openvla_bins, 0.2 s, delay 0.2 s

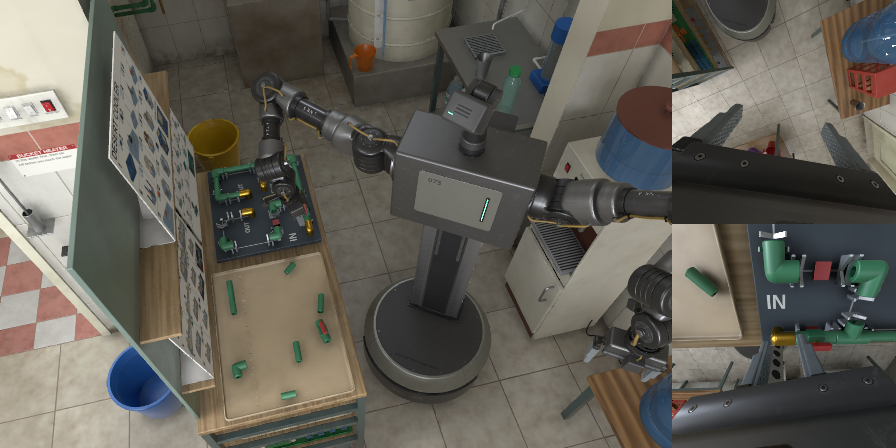R -126 -22 1796, 16 53 84, -43 -72 54, 35. L 621 315 1167, 3 59 81, 92 29 -25, 110. Camera 1549, -3 -59 -81

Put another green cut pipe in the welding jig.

121 154 114 123 108 110 82 128 128 128 128 128 128 255
